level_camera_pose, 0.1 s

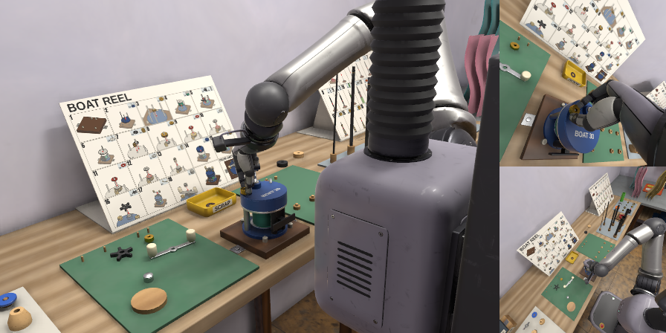R -24 319 749, 0 100 0, -33 0 94, 5, tips 12 26 104, 13 51 105, 5 38 53, -9 36 47. Base. Camera 429, -2 35 94, 100 5 0
R494580437500600500467500594005t500500500i500500500m500500500r500500500 B500500500

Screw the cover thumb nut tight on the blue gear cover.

R494580437500600500466500594006t499498500i500502500m500500501
